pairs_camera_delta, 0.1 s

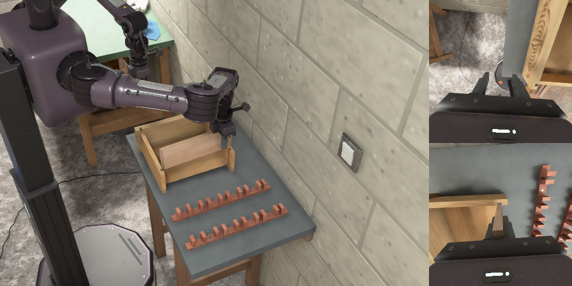R 30 3 1708, 1 74 67, 45 60 -66, 12. L -284 -212 1860, 0 74 67, 41 61 -68, 50. Base. Camera 1286, 0 -74 -67

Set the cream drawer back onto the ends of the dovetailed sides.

R: position x=-2 y=+2 z=+4 rotation rx=+0.0 ry=+1.4 rz=+1.5 grip=-12 | L: position x=+0 y=+0 z=+0 rotation rx=+0.0 ry=-0.1 rz=+0.0 | base forward=+0 left=+0 turn_left=+0.0
